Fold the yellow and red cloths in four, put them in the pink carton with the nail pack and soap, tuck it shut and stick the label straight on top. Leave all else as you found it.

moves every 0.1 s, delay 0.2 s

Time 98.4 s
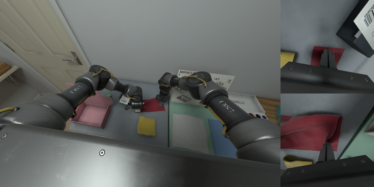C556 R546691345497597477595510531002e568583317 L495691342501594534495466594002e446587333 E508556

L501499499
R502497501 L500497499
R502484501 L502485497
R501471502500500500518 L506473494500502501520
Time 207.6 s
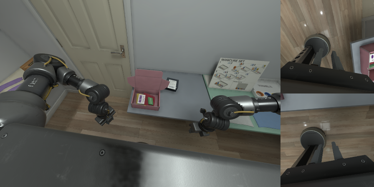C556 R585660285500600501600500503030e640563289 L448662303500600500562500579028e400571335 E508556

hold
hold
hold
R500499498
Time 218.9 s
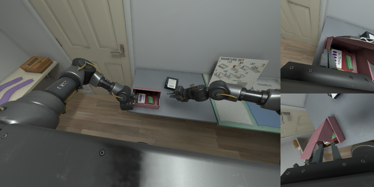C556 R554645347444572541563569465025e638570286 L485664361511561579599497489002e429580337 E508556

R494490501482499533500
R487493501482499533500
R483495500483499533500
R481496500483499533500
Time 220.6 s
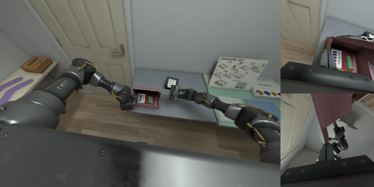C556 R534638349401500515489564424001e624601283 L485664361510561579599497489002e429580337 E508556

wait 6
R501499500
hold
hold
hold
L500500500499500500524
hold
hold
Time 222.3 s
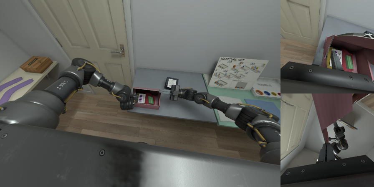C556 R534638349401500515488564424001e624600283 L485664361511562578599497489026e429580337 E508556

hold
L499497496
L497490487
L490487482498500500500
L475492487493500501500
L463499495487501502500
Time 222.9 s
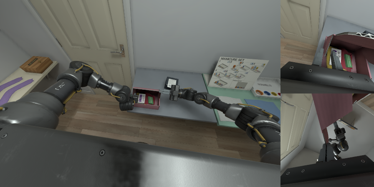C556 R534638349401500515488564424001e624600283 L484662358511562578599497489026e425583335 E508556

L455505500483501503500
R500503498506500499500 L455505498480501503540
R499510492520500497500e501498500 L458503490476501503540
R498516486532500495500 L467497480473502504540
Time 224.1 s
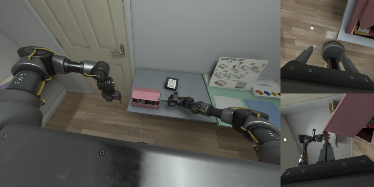C556 R533653341401499515501599514001e621604283 L452655336501600500599499485090e396562332 E508556

R500521504540500494500
R501520505540501494500
R501518507541501493500
R501513506530501495500
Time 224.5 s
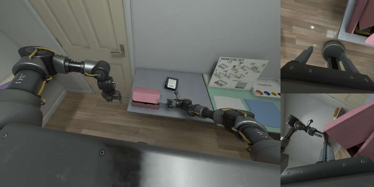C556 R533661342401499514509577563001e614609284 L452655335500600499599500486090e397562332 E508556

R500502501503500499500
R499491496479500503500
R499485493468500504500
R499483494466500505500
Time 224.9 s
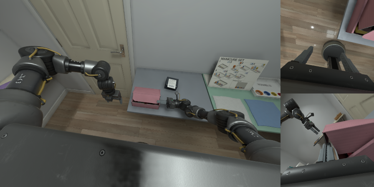C556 R533665343401500515512560579001e608613285 L452655335500600499599499486090e397562332 E508556

R499483495467500505500
R499485496472499504524
R500491498484499502500
hold
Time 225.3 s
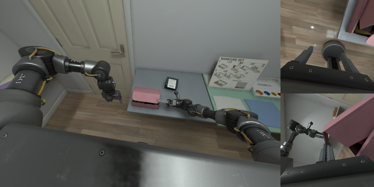C556 R533658341401500516506590544001e616608284 L452655336500600499599500486090e397562333 E508556

hold
hold
hold
R500500500
hold
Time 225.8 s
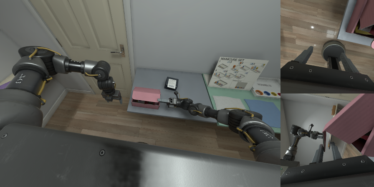C556 R533657341401500515505593536026e618606283 L452655335500600499599500486090e397562332 E508556

R506500499
R520500497
R532499493501500500540
R534498487503500499540
R526495478507499498540
R514489465514497495540e528475492
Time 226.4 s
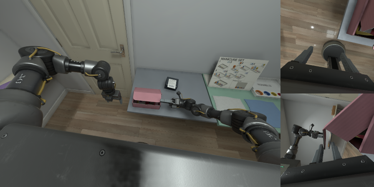C556 R540657340401500515505593536025e622605281 L452655335500600499599499486090e397562332 E508556

R505485455520495493527
R501483450522495493500
R501484448523495493500
R501484448523495493500
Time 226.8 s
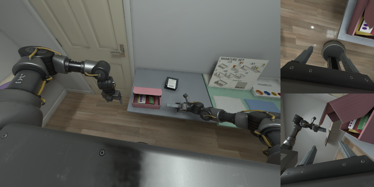C556 R546653327401504512510585552078e632596277 L452655335500600499599500486090e397562332 E508556

R501484448523495493500e525473479
R501484447523495493500e525478471
R500486455519495494500e520484471 Le501497502
R500491474511496496500e511491483
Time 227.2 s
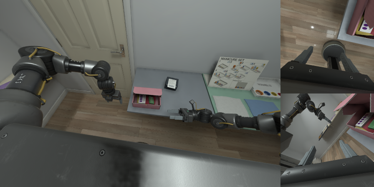C556 R547646307401511509514563576078e643583271 L452655335500600499599500486090e397562332 E508556

hold
hold
R499501501
hold
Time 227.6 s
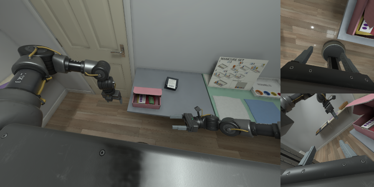C556 R547642295401515507513548587078e648579264 L452655336500600500599500486090e397561333 E508556

hold
hold
R500501499 L500500499
R500501499
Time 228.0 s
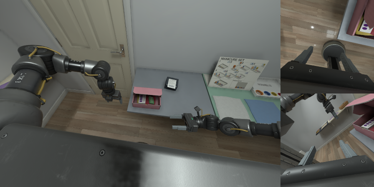C556 R547643295401515506513548587078e648579263 L452655335500600499599500486090e397561333 E508556

hold
hold
hold
B502500500
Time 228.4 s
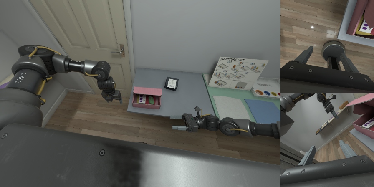C556 R547643294401515506513548587078e648579263 L452655335500600499599500486090e397561333 E508556

B510500500
B522500500
B535500500
B548500500
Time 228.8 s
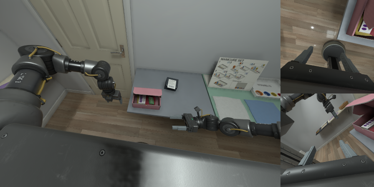C556 R547643295401515506513548587078e648580264 L452655336500600500599500486090e397561333 E508556

B556500500
B563500501
B564500501
B564500500
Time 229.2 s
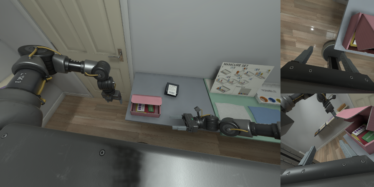C556 R547643294401515506513548587078e648579260 L452655335500600499599500486090e397561329 E508556

B560500500
B555500500
B545500500
B534500500
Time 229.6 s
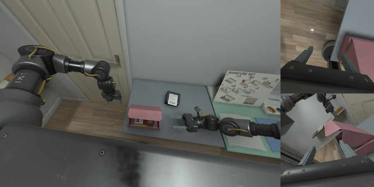C556 R547643294401515506513548587078e648579263 L452655335500600499599500486090e397561333 E508556

B521500500
hold
hold
hold
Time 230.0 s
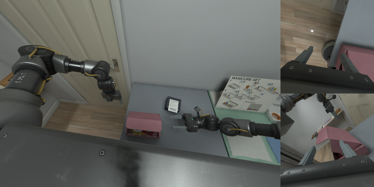C556 R547643294401515506513549586078e648579262 L452656335500600499599500486090e397561331 E508556

hold
hold
R484498513495498501500 L521504502
R466495520491497501500 L543506500500499500500
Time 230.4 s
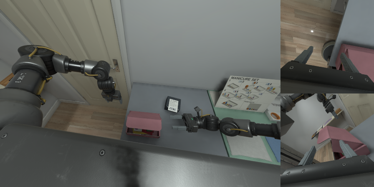C556 R547643295401515506513548587078e648579264 L452655336500600500599500486090e397561333 E508556

R453496519492497501500 L557507498e559499520
R453500512 L555508499e560497516
R452502506 L555507500
R455504502 L554507498500499500500
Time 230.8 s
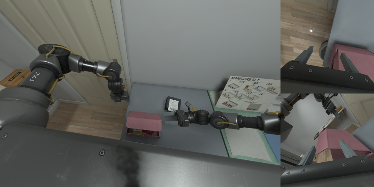C556 R534642300401514501509556582078e643583272 L469658335500600499599500486090e411563337 E508556

R469508496 L553508498
R484512493 L553510498501499500500
R497510494 L551516497501499500500
L547522495
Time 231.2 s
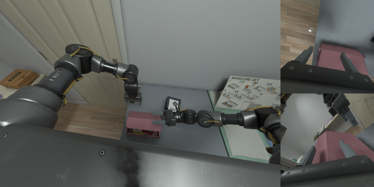C556 R518644301401514501509556582078e633591280 L490661335500600499599500487090e434565340 E508556

R501500499 L541530493
L535536492
L526537491
L519534491
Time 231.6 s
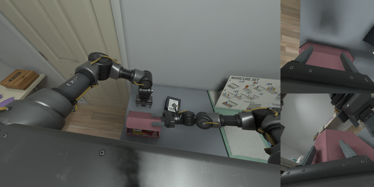C556 R517646300401514502509556582078e632593280 L508671333499600499599501488090e453573337 E508556

L510528491
L504521492
L500512495
L499505498
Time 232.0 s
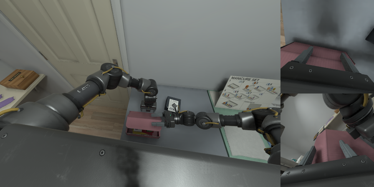C556 R518646300401514502509556582078e632593280 L515684329500600500599500488090e463583332 E508556

hold
hold
hold
hold
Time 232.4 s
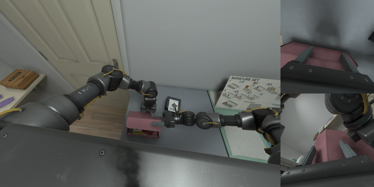C556 R518646300401514502510556582078e632593280 L515686328500600500599500488090e464585331 E508556

R500500500
R500500501 L499500501
hold
L500500501
hold
